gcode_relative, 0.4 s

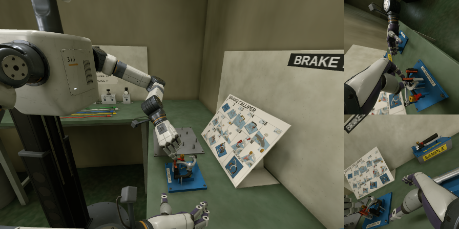R 538 -264 84, 18 91 -36, 98 -20 0, 96, tips 15 -12 123, 21 106 124, 4 106 125, -13 107 122, -28 104 102. L 502 -76 98, 51 4 -86, -18 98 -6, 0, tips 17 -36 124, 17 -57 126, 7 -45 63, -10 -43 56, -22 -42 51. Base. Camera 520 -575 474, -6 93 -37, 100 8 2

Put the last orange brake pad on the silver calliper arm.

T2 G91 G1 X0.1 Y0.1 Z-8.3 A0.0 B0.0 C0.0 S0.0
